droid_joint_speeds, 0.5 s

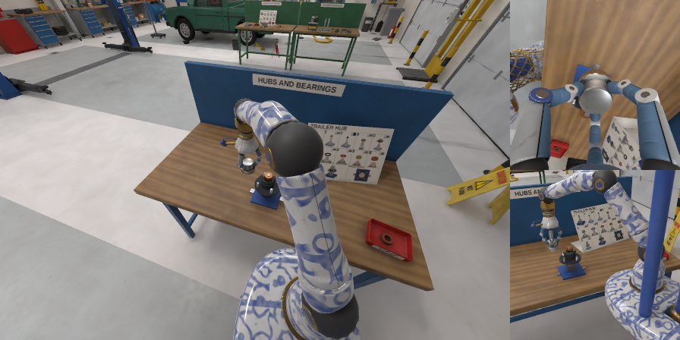R joints -31 32 -9 80 5 67 46, 534 221 223, 0 1 -100, 90 -43 0, 41, tips 0 -26 145, 24 15 146, -26 16 146. Torso joints 577. Base. Camera 19 156 760, 67 4 -75, 6 -100 0

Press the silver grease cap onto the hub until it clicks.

[0.23, -0.24, -0.06, 0.36, -0.01, -0.11, -0.31, 0.82, 0.000, 0.000, 0.000, 0.000, 0.000, 0.000, 0.000, 0.000, 0.000, 0.000, 0.000, 0.000, 0.000]
